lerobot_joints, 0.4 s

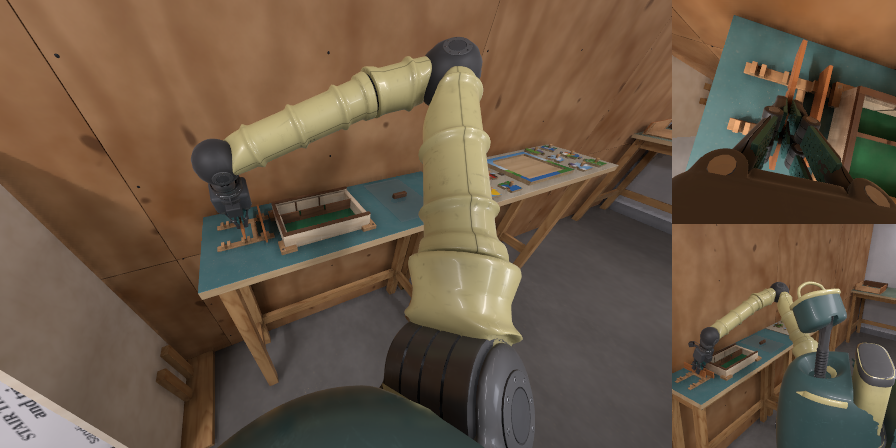R joints 141 49 47 127 87 72 95, 657 -243 73, 42 -17 -89, -40 -91 -1, 5. Torso joints 456. Camera 110 -63 457, 54 -57 -62, -72 -69 0
{"j1.pos": 141.4, "j2.pos": 48.9, "j3.pos": 47.3, "j4.pos": 127.5, "j5.pos": 87.4, "j6.pos": 71.8, "j7.pos": 95.1, "grip.pos": 5, "t1.pos": 456.2}

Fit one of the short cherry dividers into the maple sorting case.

{"j1.pos": 143.7, "j2.pos": 50.2, "j3.pos": 49.0, "j4.pos": 126.7, "j5.pos": 90.5, "j6.pos": 74.4, "j7.pos": 92.2, "grip.pos": 0, "t1.pos": 456.4}
